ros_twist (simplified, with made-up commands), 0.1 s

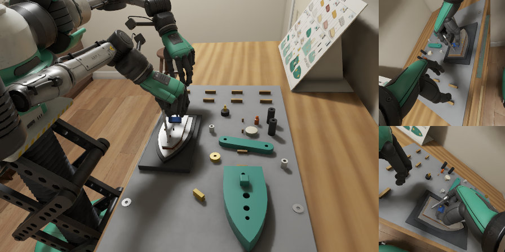R 447 42 71, -1 11 -99, 100 2 -1, 9, tips 15 31 123, 15 64 125, 7 45 62, -10 43 56, -22 42 51. L 424 201 93, 0 0 -100, -68 73 0, 62, tips 15 -8 125, 24 -85 126, 6 -85 126, -10 -41 66, -22 -39 60. Base. Camera 615 -492 442, -19 78 -60, 98 18 -9

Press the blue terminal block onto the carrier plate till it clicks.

right_twist: {linear: {x: -0.005, y: -0.007, z: 0.113}, angular: {x: 0.13, y: 0.04, z: 0.00}}
right_gripper: {position: 0.001}
right_thumb: {thumb_x: 0.000, thumb_y: 0.000, thumb_z: 0.000}
right_index: {index_x: 0.000, index_y: 0.000, index_z: 0.000}
right_middle: {middle_x: 0.000, middle_y: 0.000, middle_z: 0.000}
right_ring: {ring_x: 0.000, ring_y: 0.000, ring_z: 0.000}
right_little: {little_x: 0.000, little_y: 0.000, little_z: 0.000}
left_twist: {linear: {x: 0.000, y: 0.000, z: 0.000}, angular: {x: 0.00, y: 0.00, z: 0.00}}
left_gripper: {position: 0.062}
left_thumb: {thumb_x: 0.000, thumb_y: 0.000, thumb_z: 0.000}
left_index: {index_x: 0.000, index_y: 0.000, index_z: 0.000}
left_middle: {middle_x: 0.000, middle_y: 0.000, middle_z: 0.000}
left_ring: {ring_x: 0.000, ring_y: 0.000, ring_z: 0.000}
left_little: {little_x: 0.000, little_y: 0.000, little_z: 0.000}
cmd_vel: {linear: {x: 0.000, y: 0.000}, angular: {z: 0.00}}
